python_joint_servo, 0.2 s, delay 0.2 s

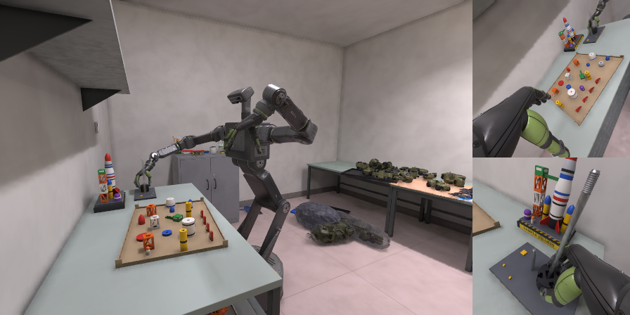R joints 64 58 -81 60 118 -37 -13, 589 -387 56, -2 40 -92, 100 6 0, 46, tips 15 17 124, 21 78 125, 4 78 125, -12 71 122, -27 73 109. L joints 104 80 -75 73 111 -90 -41, 442 500 365, 1 -1 -100, -76 65 -1, 96, tips 15 12 123, 21 -106 124, 4 -106 125, -13 -107 122, -28 -104 102. Torso joints 443. Base. Camera 932 1115 459, -59 -79 -15, -80 60 0
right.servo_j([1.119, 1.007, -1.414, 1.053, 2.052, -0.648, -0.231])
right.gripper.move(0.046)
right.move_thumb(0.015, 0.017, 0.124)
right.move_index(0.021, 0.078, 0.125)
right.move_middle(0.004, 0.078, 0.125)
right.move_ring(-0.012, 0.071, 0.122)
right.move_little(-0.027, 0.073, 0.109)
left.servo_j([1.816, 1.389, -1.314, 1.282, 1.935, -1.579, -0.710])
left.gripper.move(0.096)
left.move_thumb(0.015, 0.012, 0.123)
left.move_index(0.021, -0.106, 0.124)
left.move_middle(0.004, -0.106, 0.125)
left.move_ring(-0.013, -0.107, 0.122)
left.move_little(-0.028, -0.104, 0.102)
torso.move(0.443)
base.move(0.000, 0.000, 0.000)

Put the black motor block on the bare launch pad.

right.servo_j([1.120, 1.007, -1.414, 1.052, 2.051, -0.651, -0.230])
right.gripper.move(0.068)
right.move_thumb(0.015, 0.005, 0.124)
right.move_index(0.021, 0.089, 0.125)
right.move_middle(0.004, 0.089, 0.125)
right.move_ring(-0.012, 0.087, 0.122)
right.move_little(-0.027, 0.088, 0.109)
